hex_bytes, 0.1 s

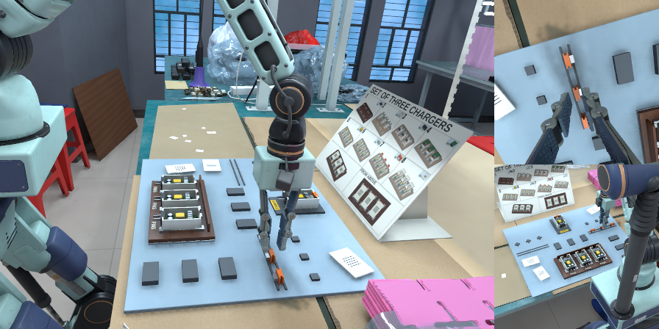R 85 428 608, 0 100 0, -98 0 -19, 20. Base. Camera 489, 3 41 91, 100 -8 0

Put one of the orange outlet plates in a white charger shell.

7FF7FE835800800800DA3800800800
